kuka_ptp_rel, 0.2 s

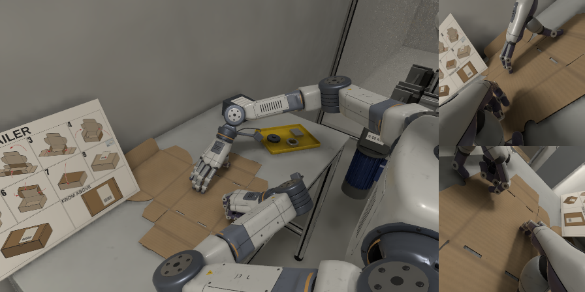R joints 77 45 -97 82 119 -53 -70, 555 -173 -2, 3 1 -100, -1 100 1, 96, tips 15 -36 106, 21 130 107, 3 131 108, -12 131 104, -31 124 84. L joints 58 8 -95 115 10 -108 99, 412 -67 6, 19 1 -98, -98 -3 -20, 30, tips 17 -15 108, 16 -77 108, 6 -44 74, -10 -40 66, -21 -39 60. Torso joints 690. Base. Camera 171 491 675, 41 -71 -57, -84 -54 7

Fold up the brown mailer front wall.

L: PTP_REL {A1 0.52, A2 -0.10, A3 -1.24, A4 0.95, A5 -2.54, A6 -0.96, A7 0.66}
L: GRIP(14.3)
L: SET_thumb({thumb_x -0.9, thumb_y -1.5, thumb_z -1.1})
